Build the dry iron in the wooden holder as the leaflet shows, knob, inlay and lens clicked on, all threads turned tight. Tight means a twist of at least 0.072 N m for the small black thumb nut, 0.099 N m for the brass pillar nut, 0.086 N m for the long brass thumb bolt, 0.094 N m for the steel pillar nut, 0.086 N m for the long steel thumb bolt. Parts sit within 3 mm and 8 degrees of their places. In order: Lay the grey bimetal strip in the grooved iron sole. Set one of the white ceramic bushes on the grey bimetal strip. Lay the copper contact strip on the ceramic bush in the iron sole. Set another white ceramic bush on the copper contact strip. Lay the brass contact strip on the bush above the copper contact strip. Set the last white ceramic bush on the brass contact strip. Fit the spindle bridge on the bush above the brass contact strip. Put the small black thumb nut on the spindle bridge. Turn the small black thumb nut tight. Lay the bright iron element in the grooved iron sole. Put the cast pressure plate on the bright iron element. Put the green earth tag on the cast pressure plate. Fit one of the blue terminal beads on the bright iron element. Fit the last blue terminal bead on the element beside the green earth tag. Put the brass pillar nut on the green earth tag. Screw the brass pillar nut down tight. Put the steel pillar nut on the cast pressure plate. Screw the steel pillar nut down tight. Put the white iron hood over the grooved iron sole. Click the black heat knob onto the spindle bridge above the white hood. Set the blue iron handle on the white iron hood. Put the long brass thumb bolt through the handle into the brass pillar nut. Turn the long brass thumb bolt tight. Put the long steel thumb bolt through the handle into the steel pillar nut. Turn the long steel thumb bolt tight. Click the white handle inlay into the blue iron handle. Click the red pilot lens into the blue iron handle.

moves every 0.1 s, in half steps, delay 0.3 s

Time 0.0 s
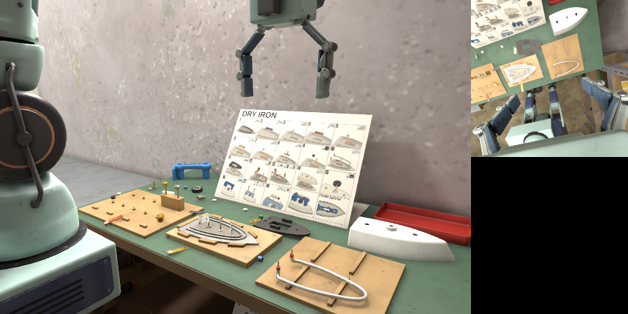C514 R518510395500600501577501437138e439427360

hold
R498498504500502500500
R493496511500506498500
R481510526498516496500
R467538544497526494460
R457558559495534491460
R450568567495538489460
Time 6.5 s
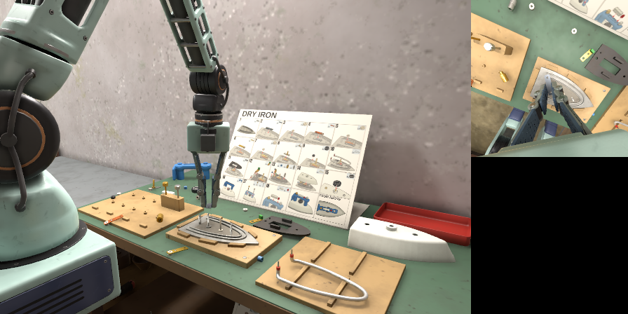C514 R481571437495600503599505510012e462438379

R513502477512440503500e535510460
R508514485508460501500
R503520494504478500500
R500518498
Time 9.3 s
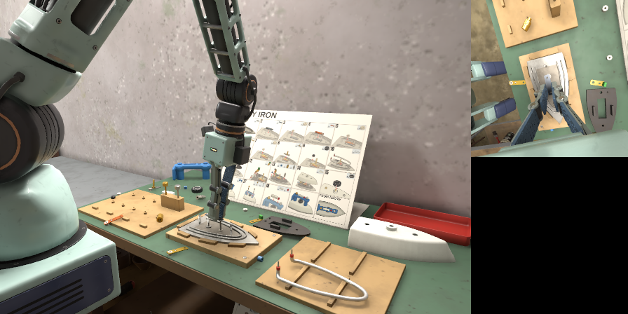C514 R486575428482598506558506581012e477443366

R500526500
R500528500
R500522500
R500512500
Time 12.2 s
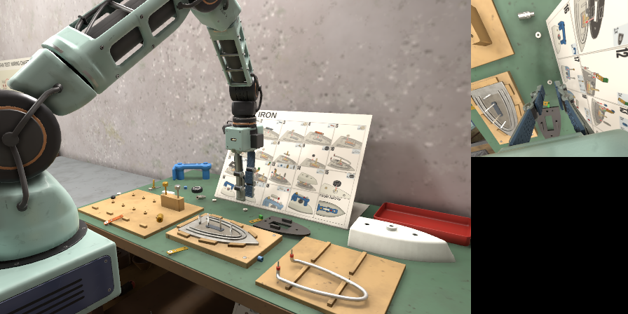C514 R503579467499600499563501578027e482461397

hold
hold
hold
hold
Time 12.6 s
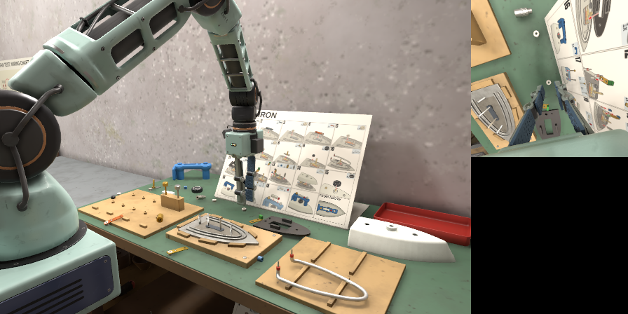C514 R503581467500600500563500578027e482462398

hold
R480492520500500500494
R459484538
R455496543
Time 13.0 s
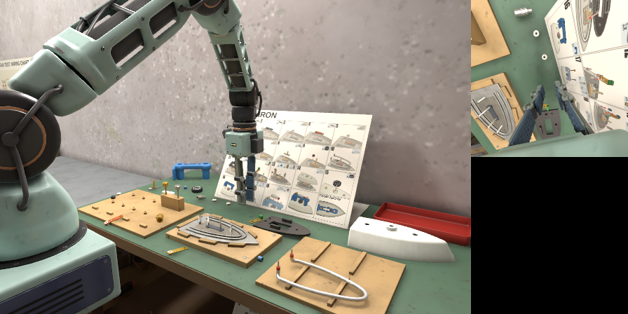C514 R503580467500600500563500578027e482462398

R462514536
R480516520
R493504507
hold
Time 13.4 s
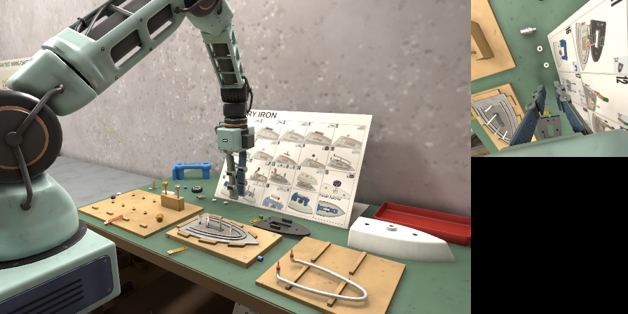C514 R496579474500600500563500578021e479462402

hold
hold
hold
hold
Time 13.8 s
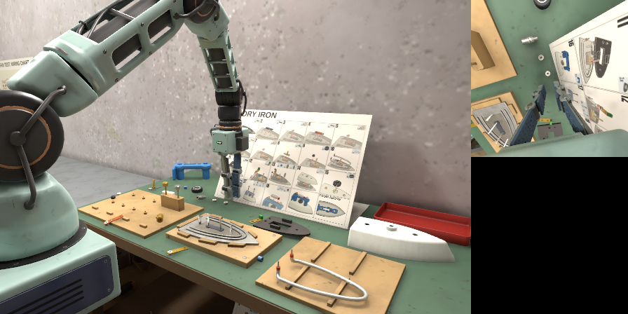C514 R494581476500600500563500578021e478464404

R498490502500508500500
R498482504500520500506
R495486506500542500500
R491496509500562500500
R488500513500576500500
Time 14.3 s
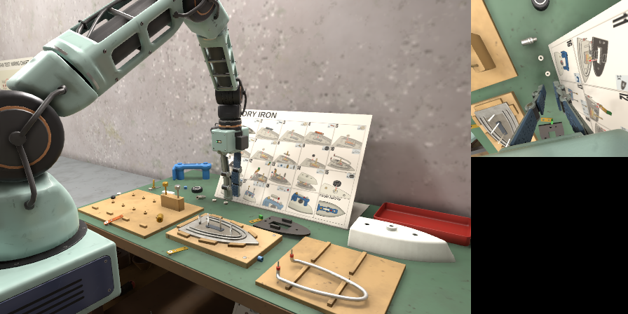C514 R493579477500600500567500575021e478463404

R488500513500582500500
R491500511500586500500
R488500513500586500500
R489500511500578500500e480500514
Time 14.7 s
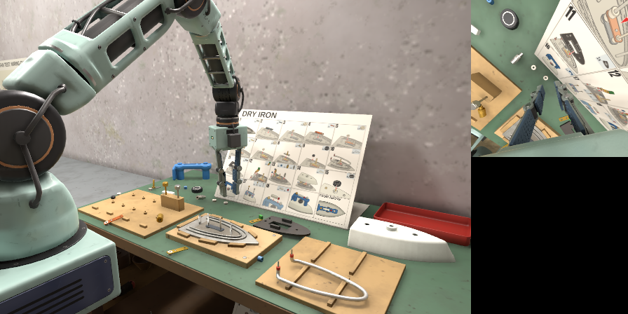C514 R492578479499600500594501534027e473462406

R491502509500566500500
R495510506500544500500
R498516504500522500500
R500512502
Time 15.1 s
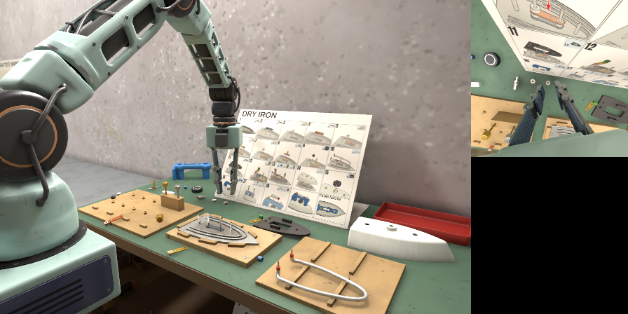C514 R489578481499600500597501474027e468461410

hold
hold
hold
hold
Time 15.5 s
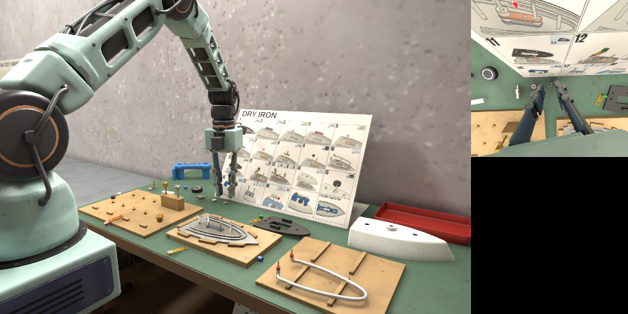C514 R489581482499600500591501459027e466462412

hold
R500520498
R500538498
R500534500
R500516500
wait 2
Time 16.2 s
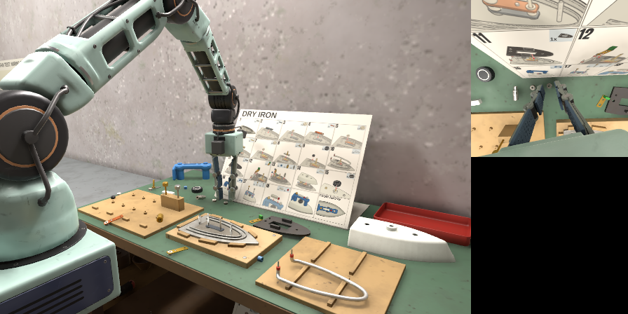C514 R489585482499600500591501459027e467464413

R500500500500502500473
hold
hold
hold
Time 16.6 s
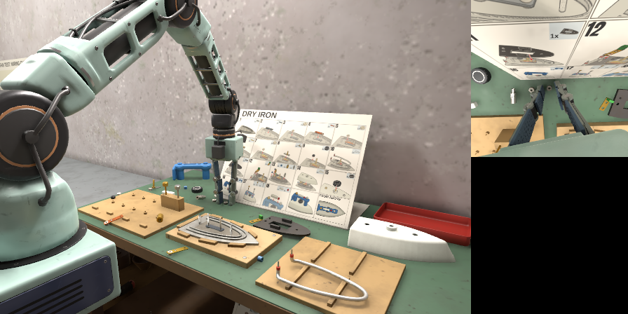C514 R489587482499600500591501459027e467465414

hold
hold
hold
hold
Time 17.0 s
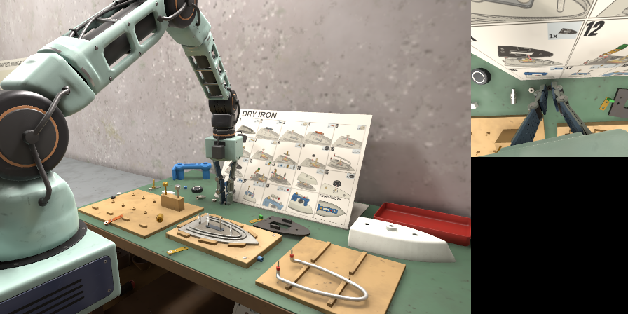C514 R489587482499600500591501458012e467465414

R498478496500498500500
R496456485500494500500
R491458457500486500500
R488472430500478500500
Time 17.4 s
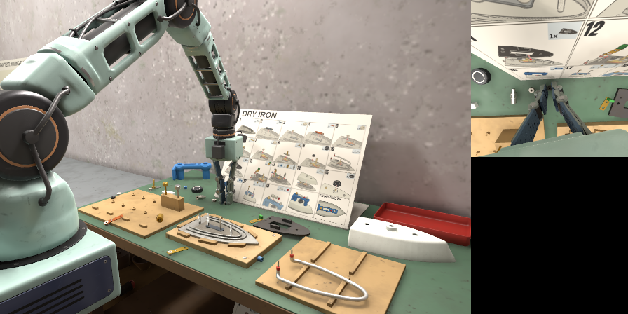C514 R489586481499600500591501459012e467465414

R486476410500472500500
R483472399498468500500
R480470393498466502500
R480470393498464502500
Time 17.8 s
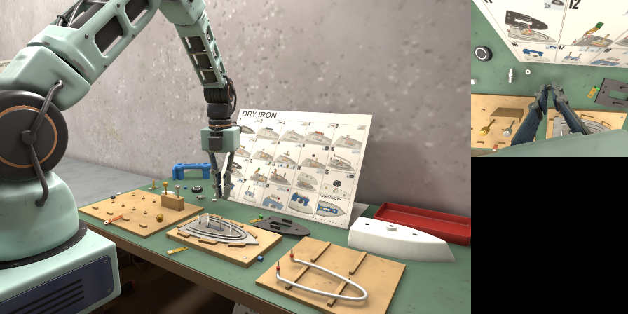C514 R487578470500600501596500471012e465455406

R482472393498466502500
R483476401496468502500
R486490426496476502500
R491506453498484502500
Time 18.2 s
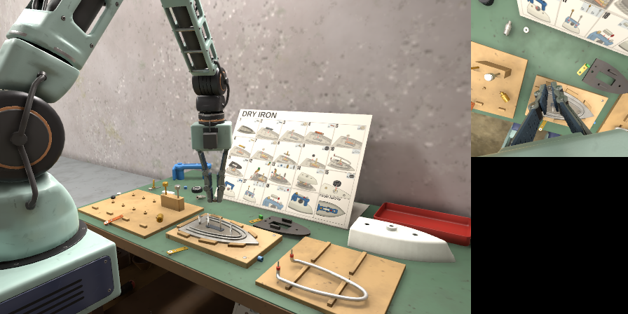C514 R483572447500600501600500497012e462442389

R497514475
R499514492
R500510500498500500500
hold
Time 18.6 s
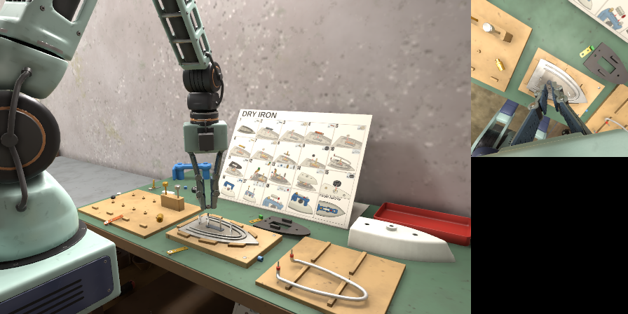C514 R480571432500600500599500513012e457436378

hold
hold
hold
hold
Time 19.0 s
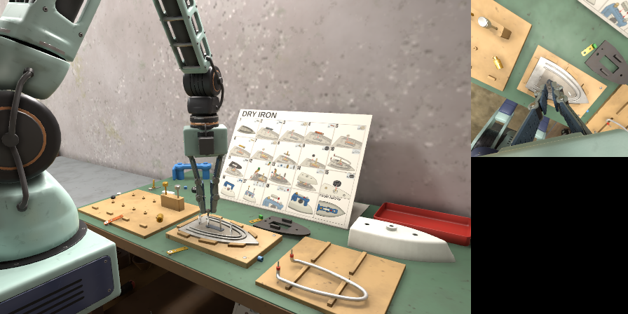C514 R480572432500600499599501513012e458436379

hold
R500502500
R500504500
R500506500
R500506500
R500504500
R500504500
hold
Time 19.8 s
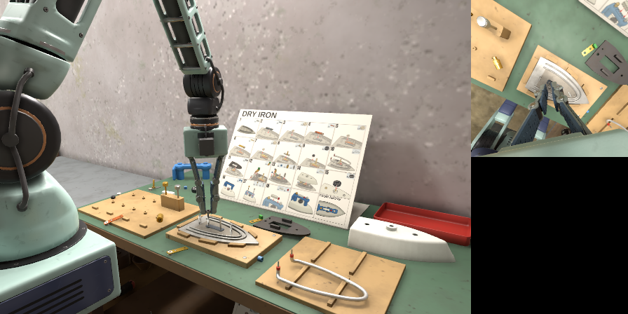C514 R480573432500600499599501513012e459436379

hold
hold
R500504500
R500512500
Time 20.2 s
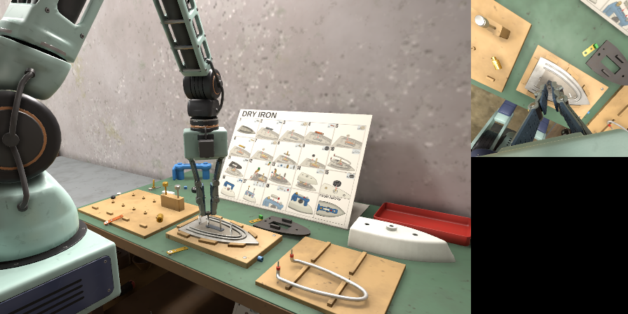C514 R480574432500600499599501513012e459437380

R500520500
R500524500
R500522500
R500518500
R500514500
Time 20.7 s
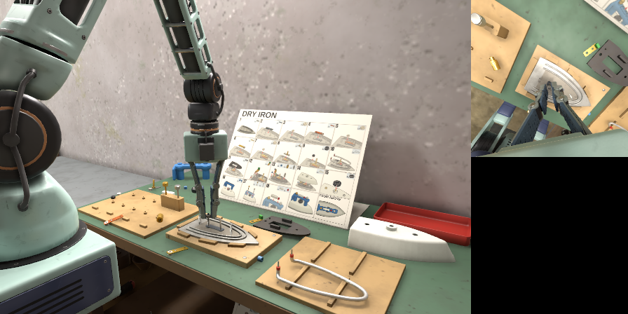C514 R480576432500600499599501513012e460438381

R500508500
R500504500
hold
hold
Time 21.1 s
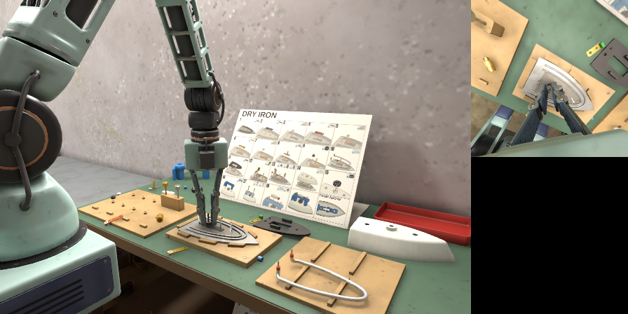C514 R480580432500600499599501513012e462440384

hold
R500500500502500500510
R500500500502500500508
hold
hold
